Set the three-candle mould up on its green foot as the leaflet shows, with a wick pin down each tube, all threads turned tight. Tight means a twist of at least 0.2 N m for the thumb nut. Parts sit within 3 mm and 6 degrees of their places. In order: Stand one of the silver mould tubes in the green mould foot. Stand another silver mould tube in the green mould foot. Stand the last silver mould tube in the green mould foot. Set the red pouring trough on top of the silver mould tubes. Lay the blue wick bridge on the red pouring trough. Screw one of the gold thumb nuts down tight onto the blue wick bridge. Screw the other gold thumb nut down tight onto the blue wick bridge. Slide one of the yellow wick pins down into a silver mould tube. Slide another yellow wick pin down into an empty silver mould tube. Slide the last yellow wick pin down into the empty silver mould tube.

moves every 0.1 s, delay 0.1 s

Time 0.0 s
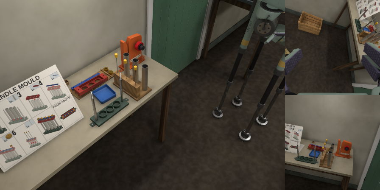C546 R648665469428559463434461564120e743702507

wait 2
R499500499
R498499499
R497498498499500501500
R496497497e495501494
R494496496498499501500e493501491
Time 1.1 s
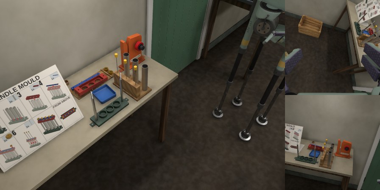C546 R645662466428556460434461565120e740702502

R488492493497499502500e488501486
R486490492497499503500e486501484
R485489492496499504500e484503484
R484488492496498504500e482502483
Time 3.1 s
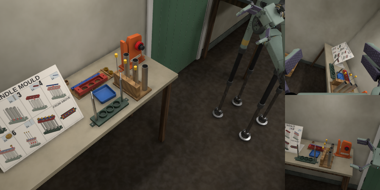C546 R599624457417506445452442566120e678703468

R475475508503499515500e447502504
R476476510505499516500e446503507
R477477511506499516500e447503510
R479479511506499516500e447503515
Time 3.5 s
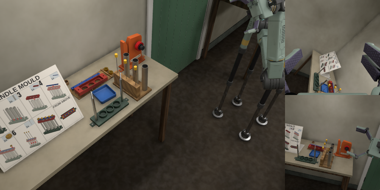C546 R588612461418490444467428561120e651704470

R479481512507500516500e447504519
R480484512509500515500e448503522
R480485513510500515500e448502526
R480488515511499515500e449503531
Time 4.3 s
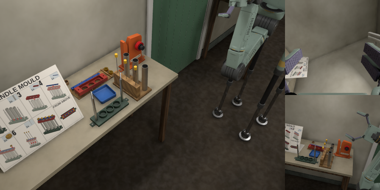C546 R572600471426474438502407537120e613705490

R485502517515499512500e462501548
R492500510516497513500e465498550
R505496497517494514500e468491550
R521495479519490515500e469482553
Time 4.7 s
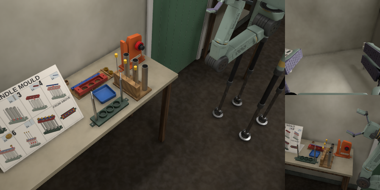C546 R566601477431475432519403517120e597706509

R532501464522486515500e472475553
R534514458525485514500e477473551
R533524462528485517500e481472554
R531526472530486526500e485472557
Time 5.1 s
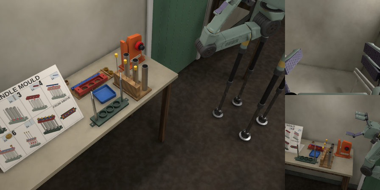C546 R577602465448486416539408492120e585697531

R530521485528487535500e490475554
R529513494523488540500e495479544
R528509498518488540500e498485537
R526508499516488539500e500484534
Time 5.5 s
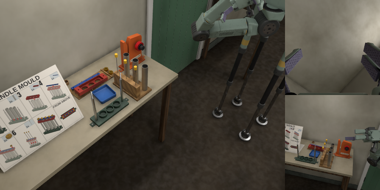C546 R590611457465501406578444471120e580686553

R524509500514489537500e501486533
R523511500512489537500e503487533
R520511498510489536500e504486531
R517508495506489535500e506486530
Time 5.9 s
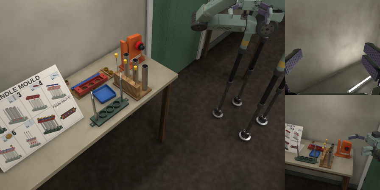C546 R600615457479505402598501479120e581680567

R513504490501490536500e506489527
R508498486496491535500e506489523
R504495485492492533500e505493517
R502494487489493531500e505495515
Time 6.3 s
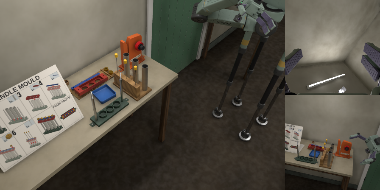C546 R606617453491500400585552492120e583674579

R503495490488494530500e505495515
R504498493488495530500e505496513
R505501497488496529500e505497513
R506504500488496528500e506495514
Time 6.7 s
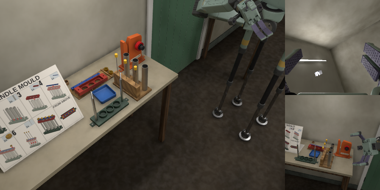C546 R607615449503482402555582487120e585672585

R507506502488496527500
R506509505488497526500
R505510508488498525500
R502512512488499526500e508493516
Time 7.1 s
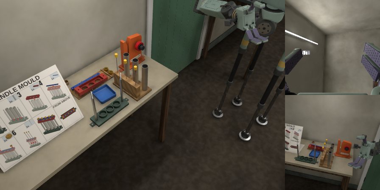C546 R609618449518469407520594473120e587670590

R495513517489502529500e512487522
R484514523491507532500e517485529
R475514526495512532500e521485532
R470513526498514528500e522487530
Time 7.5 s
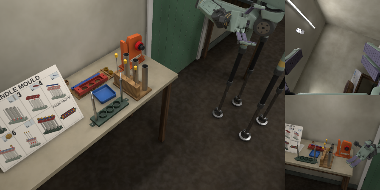C546 R607623457529464411478588457120e592667599

R468511525501514526500e522489528
R468511525503514524500
R470510525503514522500
R472510524504513520500
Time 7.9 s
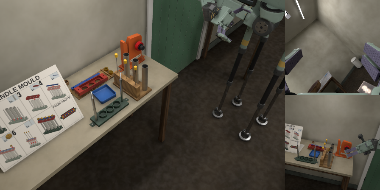C546 R593629468522474406438571466120e602662611

R473510523505512519500e520492518
R475510523505511518500
R477510523505510516500
R479509521506508514500
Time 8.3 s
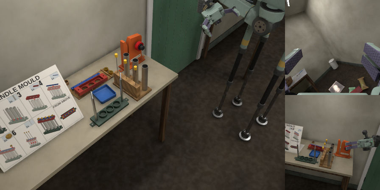C546 R581634479509486401414548485120e613659622

R481508520506508513500e516494511
R483508519505507511500
R485508517505506510500
R487507515505506509500
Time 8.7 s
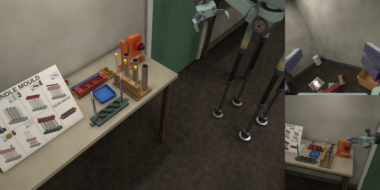C546 R573637487501493400406533497120e618657625

R489505514504505508500
R490504512503504506500
R492504509503503505500
R494503507503503503500
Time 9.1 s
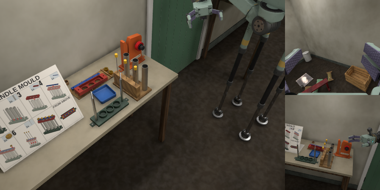C546 R568639493494499400403522506120e622655628

R497502505502502502500
R498501502
hold
R500500500
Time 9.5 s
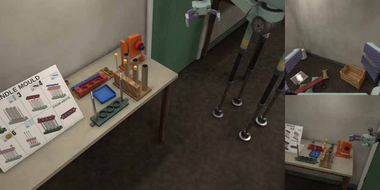C546 R567640495491501400402518509120e624654629

hold
hold
B501500500
B508501499
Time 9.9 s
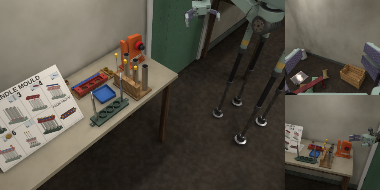C546 R567640495491501400402518509120e624654629

B518502497
B529503495
B538504493
B547505492
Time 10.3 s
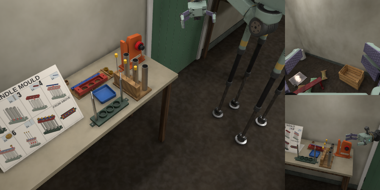C546 R559640491490501401402518510120e620654625

B554505491
B560506490
B565506488
B569507488
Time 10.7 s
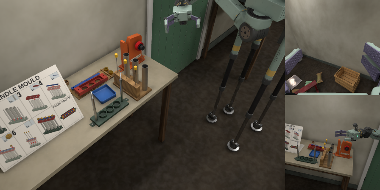C546 R539640479487501401403518513120e604654612

B570507488
B567507489
B565506489
B562506489
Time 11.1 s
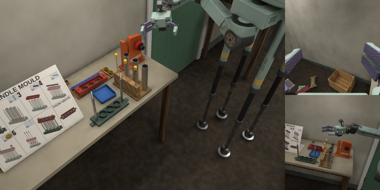C546 R510640464483501401403518517120e578654593

B555505490
B548505491
B541504493
B532504495
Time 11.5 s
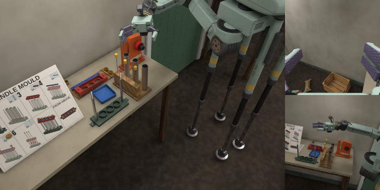C546 R490640455481502402404518519120e562654582

B522502496
B511501498
hold
hold
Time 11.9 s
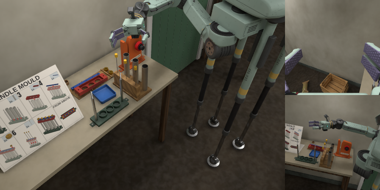C546 R485640453480501402404518520120e557654579

hold
hold
hold
Re497508501
Re494517502
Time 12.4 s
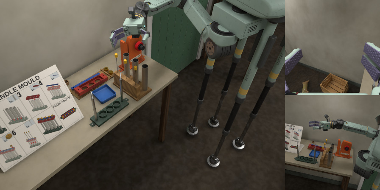C546 R485640453480501402404518520120e557654579

Re491525502
Re489527500
Re489527499
R500500500e489527498
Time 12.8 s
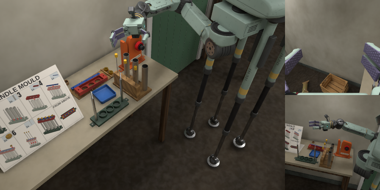C546 R485640453480501402404518520120e554663580

Re487530496
Re487532495
hold
hold
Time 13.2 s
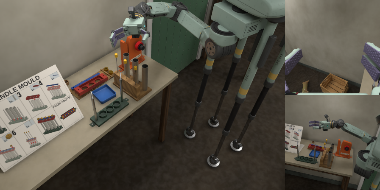C546 R485640453480501402404518520120e548677578

R501499499
R502498502500500500460
R504496508500500500460
R508497517502501500460
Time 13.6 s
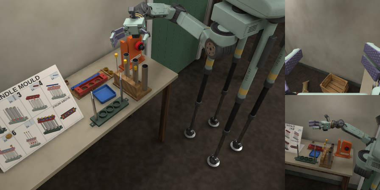C546 R486640454480502402404518520117e549677579

R513506527506502499460
R517515534510503498460
R518521536514504497460
R519525536517504496464
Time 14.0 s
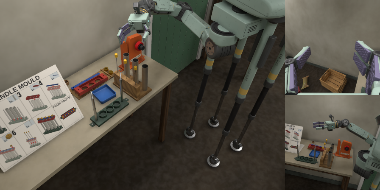C546 R490642464477509403405518525088e559675584

R517526534517504496500
R516528533518505496500
R516530533518505496500
R516531532518505496500
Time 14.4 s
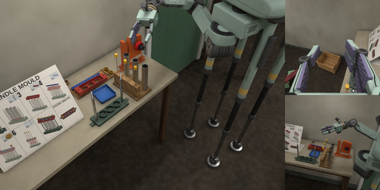C546 R498653479471534410408515536053e578668589

R515532530517505496500e503535503
R515534529517505496500e489555503
R512537529517505496500
R512537526518504496500
